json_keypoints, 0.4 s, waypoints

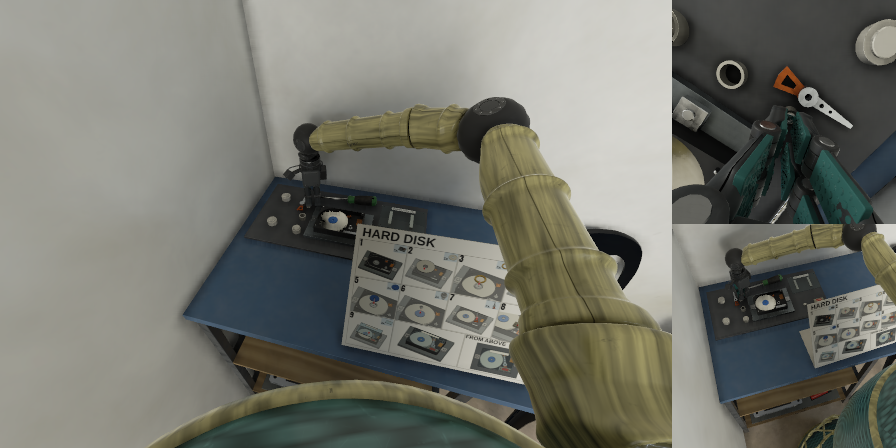R 892 -34 39, 0 0 -100, 100 -4 0, 7. Base. Head -8 46. Camera 130 -11 699, 69 -9 -72, -13 -99 0
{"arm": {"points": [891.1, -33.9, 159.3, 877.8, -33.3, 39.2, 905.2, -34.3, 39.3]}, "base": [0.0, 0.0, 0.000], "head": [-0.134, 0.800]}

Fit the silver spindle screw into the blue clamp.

{"arm": {"points": [891.1, -33.7, 169.1, 881.4, -33.4, 49.1, 901.6, -34.0, 49.2]}, "base": [-0.1, 0.0, 0.000]}
